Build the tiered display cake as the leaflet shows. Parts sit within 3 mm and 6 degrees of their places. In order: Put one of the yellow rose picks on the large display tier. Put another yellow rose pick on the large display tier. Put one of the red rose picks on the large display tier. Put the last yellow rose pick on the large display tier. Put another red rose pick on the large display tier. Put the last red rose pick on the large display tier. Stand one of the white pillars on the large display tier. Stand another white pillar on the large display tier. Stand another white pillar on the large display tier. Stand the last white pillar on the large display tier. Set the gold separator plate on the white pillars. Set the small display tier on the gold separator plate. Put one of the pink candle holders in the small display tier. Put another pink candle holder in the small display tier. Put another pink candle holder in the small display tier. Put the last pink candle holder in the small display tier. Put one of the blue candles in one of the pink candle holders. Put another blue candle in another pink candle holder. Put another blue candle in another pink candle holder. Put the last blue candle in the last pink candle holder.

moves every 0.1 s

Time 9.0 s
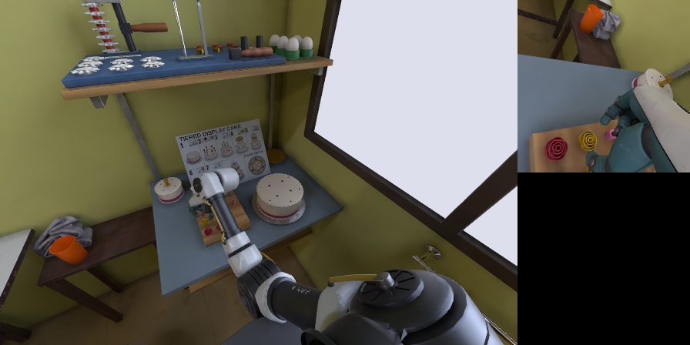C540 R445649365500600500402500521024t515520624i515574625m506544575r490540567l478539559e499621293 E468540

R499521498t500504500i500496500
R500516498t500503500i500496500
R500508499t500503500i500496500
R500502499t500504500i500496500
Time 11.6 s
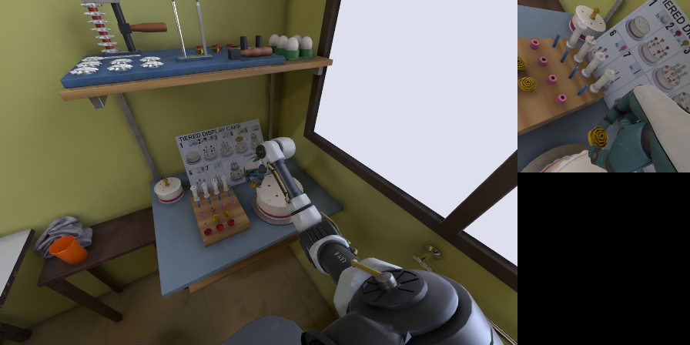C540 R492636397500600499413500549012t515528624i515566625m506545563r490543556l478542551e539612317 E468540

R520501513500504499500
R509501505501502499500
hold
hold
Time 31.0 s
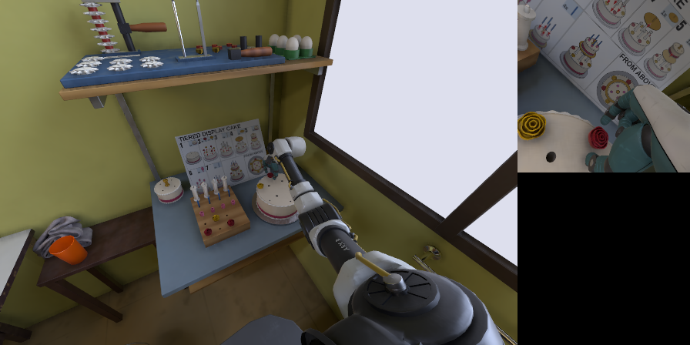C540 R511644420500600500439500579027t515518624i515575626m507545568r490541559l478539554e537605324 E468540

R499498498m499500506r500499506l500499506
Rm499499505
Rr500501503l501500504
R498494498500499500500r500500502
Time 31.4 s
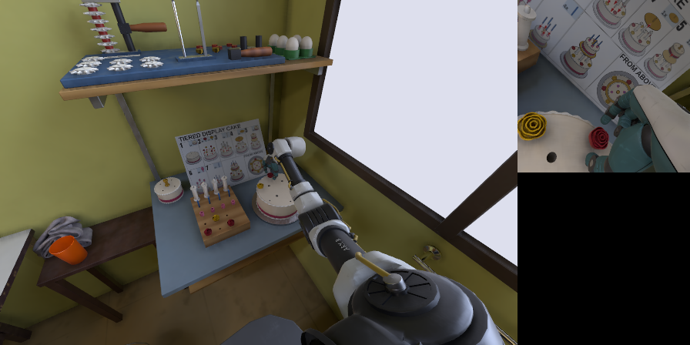C540 R510644420500600500439500579026t515518624i515576626m506544573r490540565l479539559e537605324 E468540

R495489496500498500500m500500501
R486484490500495500500r500500501
R475482482500492500500
R463481474500487500500
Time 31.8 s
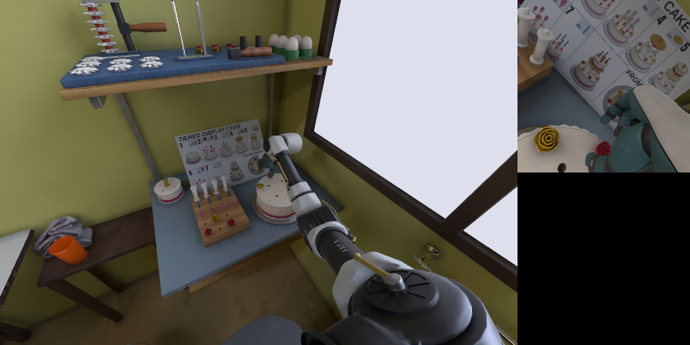C540 R503638415500600500432500574026t515518624i515576626m506544574r490540566l479539560e536606323 E468540

R453483466500484500500
R449489461500483500500
R449498457500483500500
R452508455499484500500
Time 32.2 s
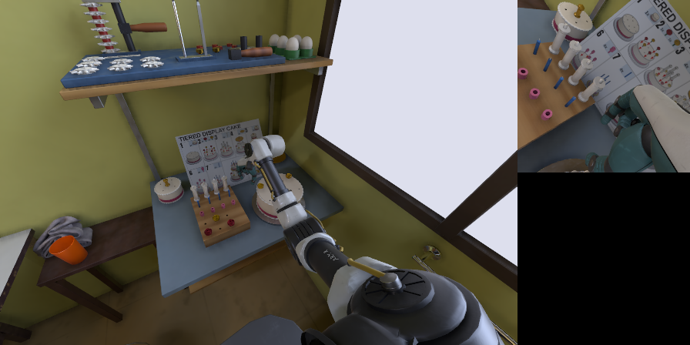C540 R482636399500600501416500555026t515518624i515576626m506544574r490540566l479539560e528612317 E468540

R454515454499485500500
R457519454500485500500
R458521454500485501500
R461520457499486500500
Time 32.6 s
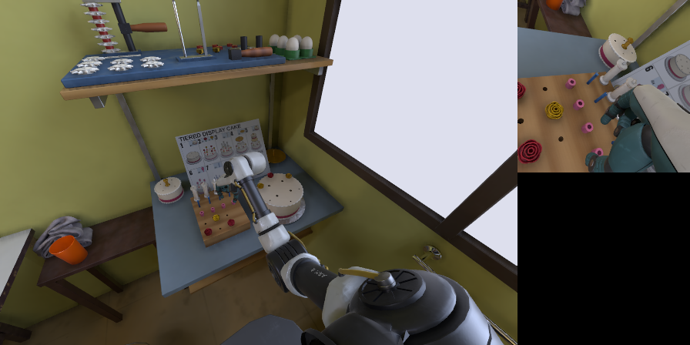C540 R464644380500600500406500535026t515518624i515576626m506544574r490540566l479539560e517620306 E468540

R464519461499486500500
R474515472500489500500
R484513482500493500500
R492508490500496500500
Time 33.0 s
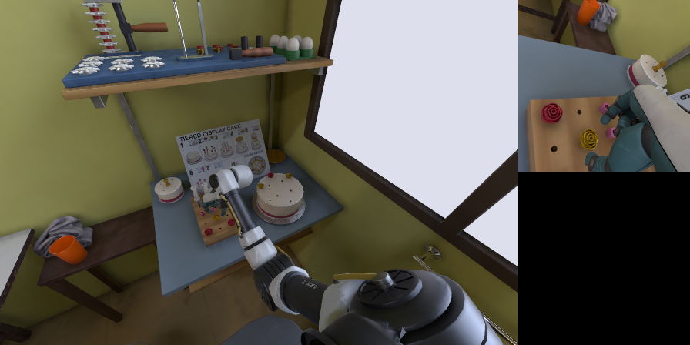C540 R455651371500600500403500523026t515518624i515576626m506544574r490540566l479539560e509623298 E468540

hold
hold
hold
hold
R499505500t500504500i500495500
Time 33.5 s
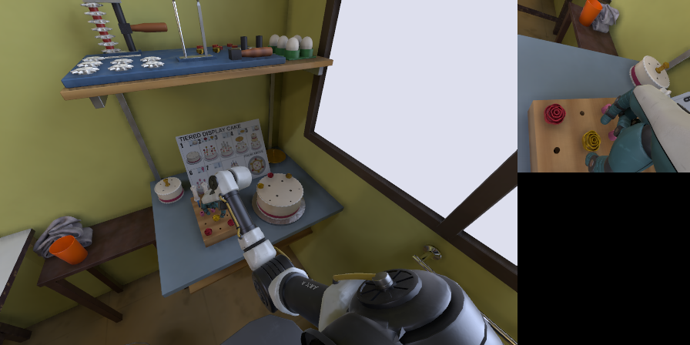C540 R454652370500600500402500521026t515518624i515576626m506544574r490540566l479539560e508623297 E468540

R500512500500501501500t500505500i500494500
R500513500t500505500i500494500
R500508499t500504500i500494500
Rt500504500i500494500
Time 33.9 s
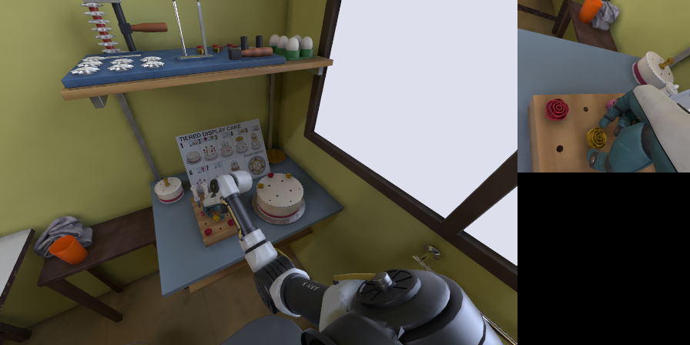C540 R454657370500600499402500522017t515524624i515569626m506544574r490540566l479539560e509624297 E468540

R499500498t500504500i500493500
Rt500504500i500493500
Rt500503499i500495498
Rt500508498i501492497m500500498r500500498l500500498
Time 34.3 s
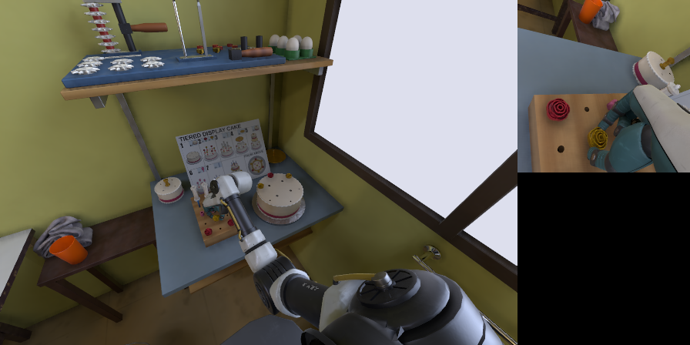C540 R454657370499600500402500522014t515525625i515565626m506544574r490540566l479539560e509624296 E468540

Rt501513497i502488496m500500497r500500497
R500498499t501514497m500500497r500500497l501500497
R500496499i501488496m500500497r500500497
R500489499m500500497r500500497l501500497
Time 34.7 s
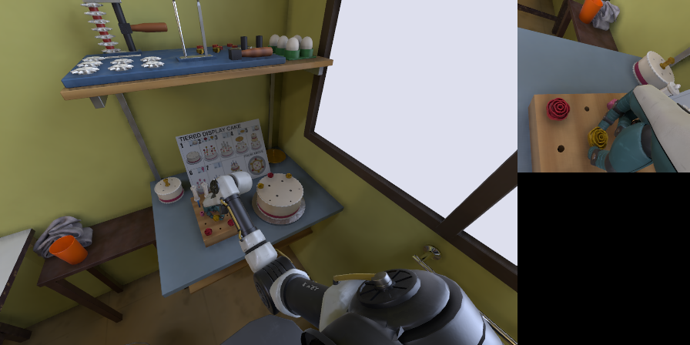C540 R454657370499600500402500522012t515526624i515564625m506544571r490540563l479539557e509624296 E468540

R500482499i502487496m500500497r500500497
R503482499500499500500m500500497r500500497l500500498
R507485500500498500500m500500497r500500497l500500498
R518486502500495500500
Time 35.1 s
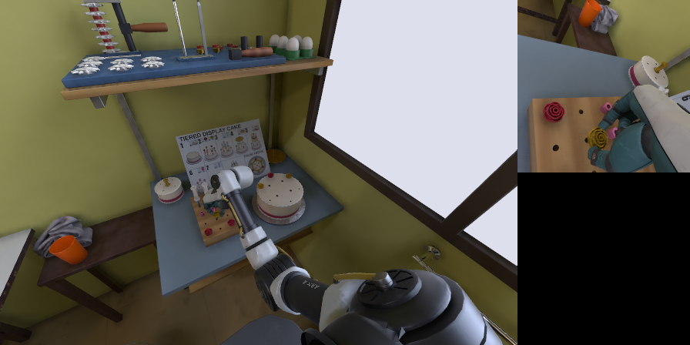C540 R456651370499600500402499521013t515526624i516564625m506544567r491540559l479539554e510623298 E468540

R531485505500491500500m500500497r499501498l500501498
R545482508500488500500
R555479510500486500500
R559477510500484500500m500501498r500502499l500501499
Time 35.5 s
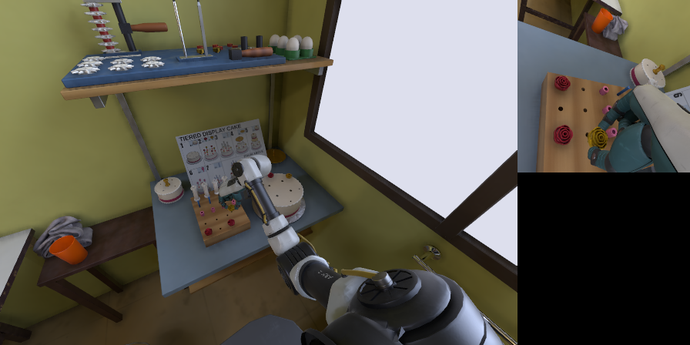C540 R473644374500600500400500505013t515526624i516564625m506544564r490540557l479541552e526621307 E468540

R561477510500484500500
R561476510500485500500
R560478510499487500500
R562485509499490500500
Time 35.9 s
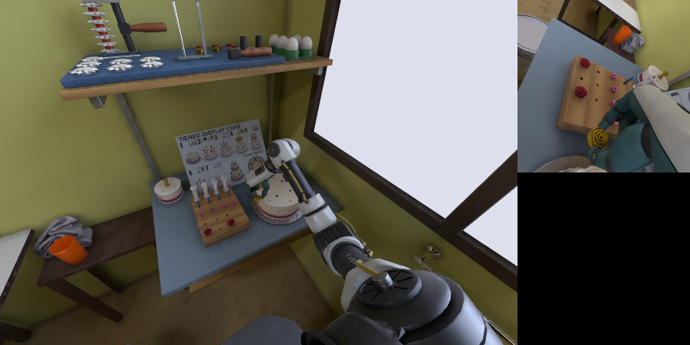C540 R498635378500600500401500483013t515526624i516564625m506545562r490542556l478541551e549611316 E468540

R563493508500492500500
R559500506500493500500
R552503505500494500500
R536506502500496500500t502514496r500501499
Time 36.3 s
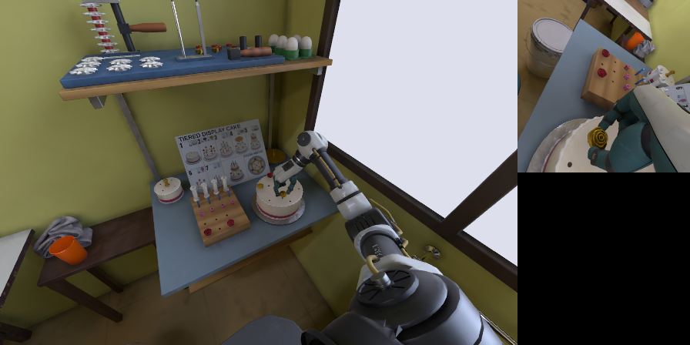C540 R523635382499600500404499473013t515526624i516564625m506545562r490542556l478541551e567601317 E468540

R523506501500497499500
R510504500
hold
hold
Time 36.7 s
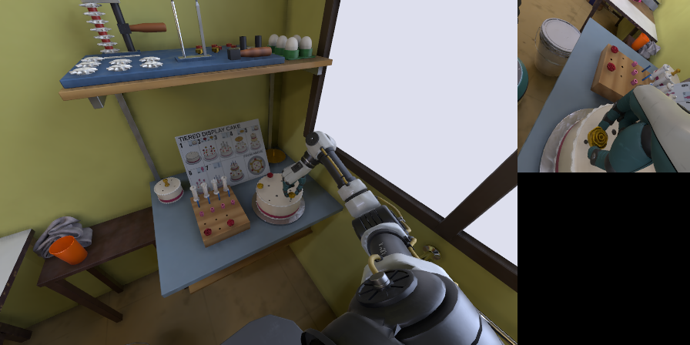C540 R529637383500600500405500470013t516526624i516564625m506545562r490543556l478541551e570599317 E468540

hold
hold
R499500498
R498503498
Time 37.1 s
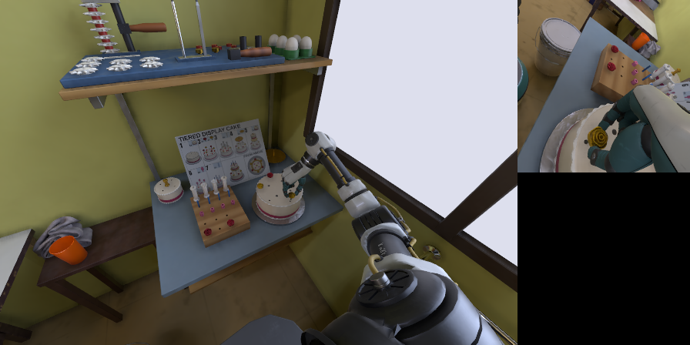C540 R529637383500600500405500470013t516526624i516564625m506545562r490543556l478541551e569600317 E468540

R498504498
R499504499
R499504499
R499504499
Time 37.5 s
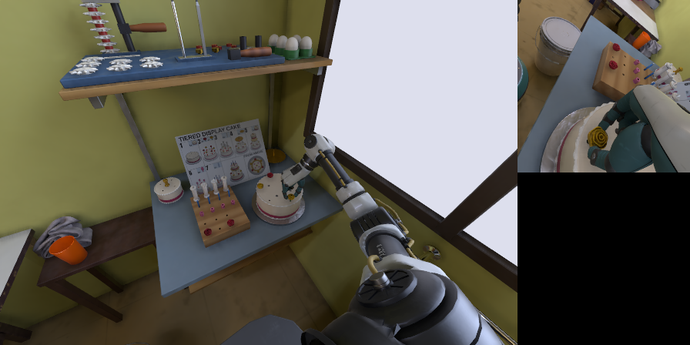C540 R529640383500600500405500470013t516526624i516564625m506545562r490543556l478541551e569601317 E468540

R499504498
R500504498
R500504498
R500504499
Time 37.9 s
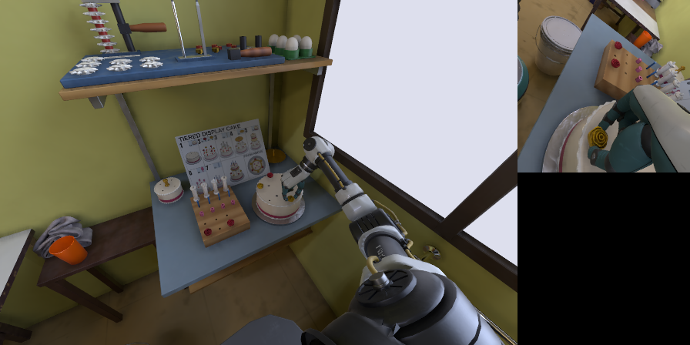C540 R529642382500600500405500470013t516526624i516564625m506545562r490543556l478541551e568602316 E468540

R499503499
R499502499
hold
hold
Rt501512497i501489497
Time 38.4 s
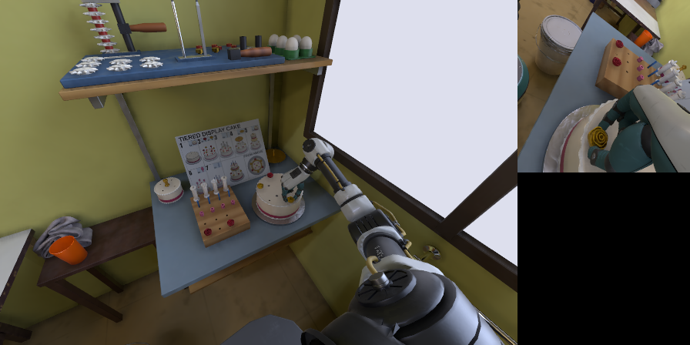C540 R529644383500600500405500470013t516526624i516564625m506545562r490543556l478541551e567602316 E468540

Rt500505499i500495499
Rt500499500i500501500
Rt500497500i501502500
Rt500496500i500504500
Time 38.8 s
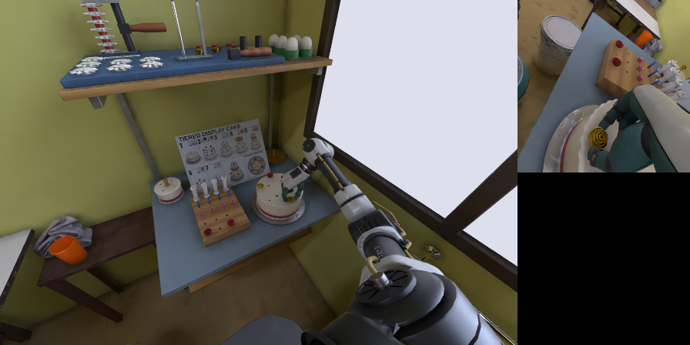C540 R529644383500600500405500470015t515525624i515566626m506545562r490543556l478541551e567602316 E468540

Rt500492500i500510500m500499504r500499502l500499502
Rt500494500m500499506r500498506l500499503
Rt500497500i500505500m500500506r500499505
Ri500501500m500500506r500499503l501499505
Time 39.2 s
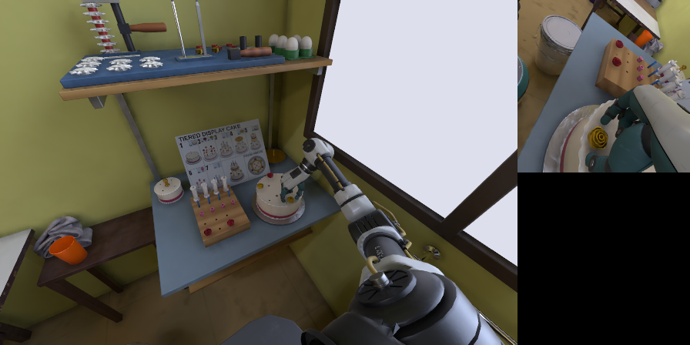C540 R529644383500600500405500470026t515518624i515575626m506544568r490541560l478540554e567602316 E468540

Rm500500505r500500502
Rm500499504r500500502l500500503
R498491498m500500503r500500502l500500502
R495481497r500500502
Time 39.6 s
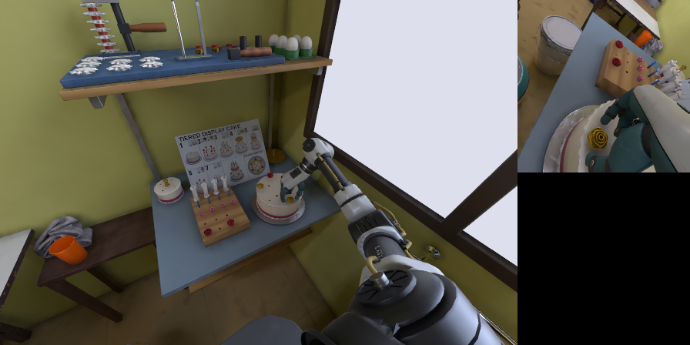C540 R529643382500600500405500470026t515518624i515575626m506543573r490541563l478540558e568602316 E468540

R485477493500501500500m500500501r500500502
R471482488r500500502l500500501
R454492483
R442503479500499500500r500499501
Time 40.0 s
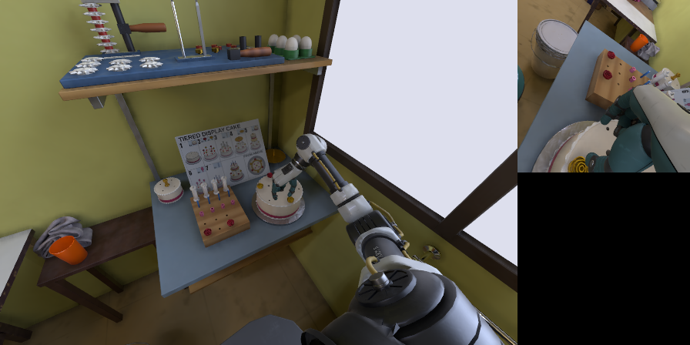C540 R517636378500600500404500471026t515518624i515575626m506544574r490541565l478539559e565604316 E468540

R435510477500498500500
R433512476500497500500
R434512476
R435512476500498500500
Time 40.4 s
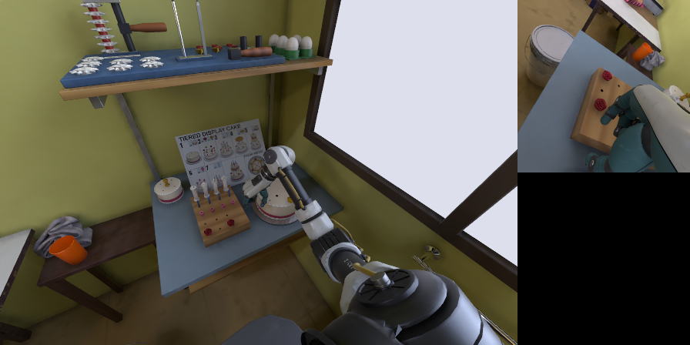C540 R490642369500600499405500468026t515518624i515575626m506544574r490540566l478540560e542617311 E468540

R436511476
R434511475
R438511476501501500500
R443510478501502500500
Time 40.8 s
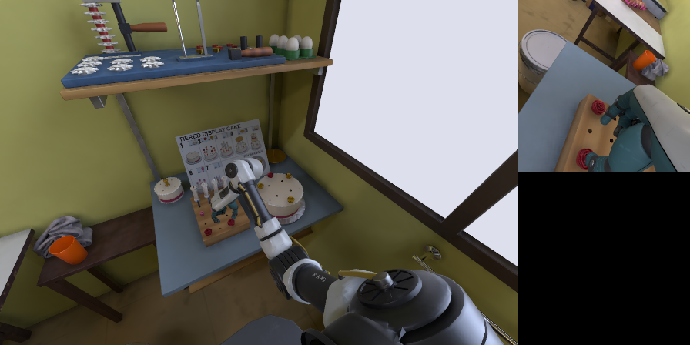C540 R463647359500600499405500467026t515518624i515575626m506543574r490540566l478540560e515622302 E468540

R457510483500502500500
R471509488
R485505493501501501500
R494501497
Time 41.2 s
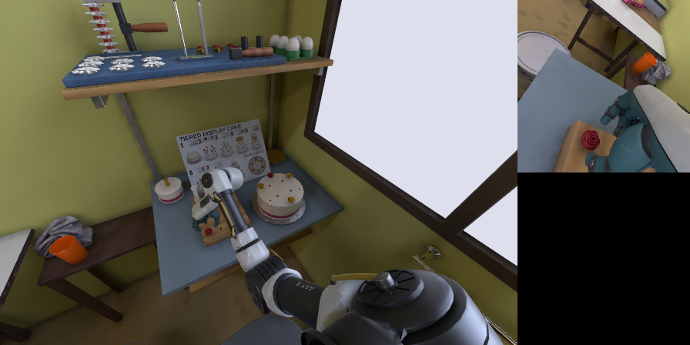C540 R450651354500600499405500469026t515518624i515575626m506543574r490540566l478540560e504622296 E468540

hold
R500499499500500500500
Rt500502500i500497500
R500504499t500505500i500495500
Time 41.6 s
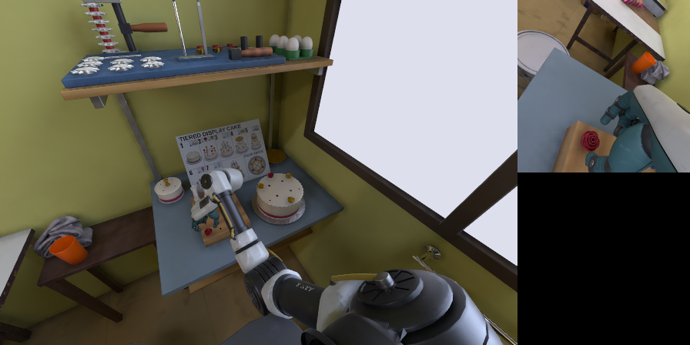C540 R450651354500600500405500470025t515519624i515574626m506543574r490540566l478540560e503622295 E468540

R500512499500500499500i500495500
R500514498t500504500i500495500
R499509498t500504500i500495500
R500504498i500495500
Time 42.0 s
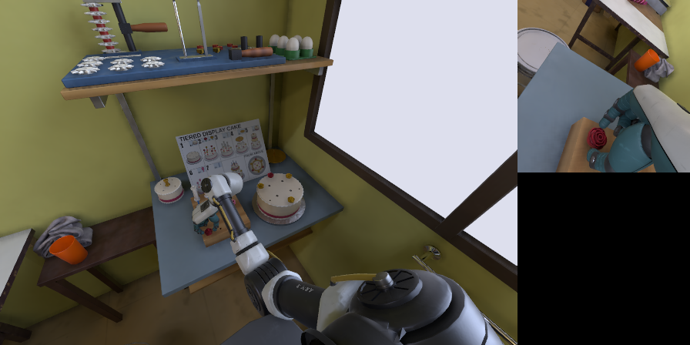C540 R450657354501600499405500470017t515524624i515568626m506543574r490540566l478540560e504622295 E468540

R500500499t500504500i500494500
Rt500504500i500494500
Rt500503500i500496499
Rt500508498i501492497m500500498r500501498l501500498
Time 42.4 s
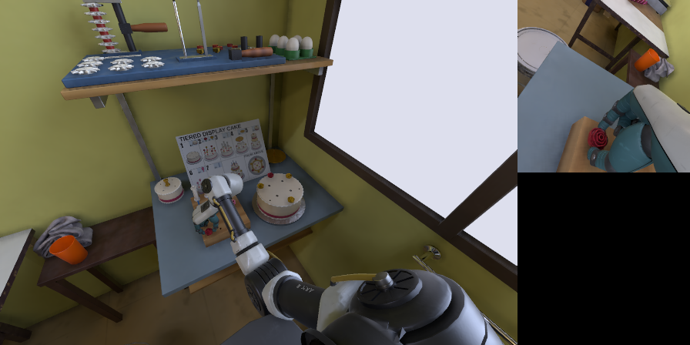C540 R450657354500600500405500470014t515525625i515565626m506543574r490540566l478540560e504623295 E468540

Rt501513497i502488496m500500497r500500497
Rt501513496m500500497l501500497
Rt501514496i502487496m500500497r500500497
R500492498m500500497r500500497l500500498
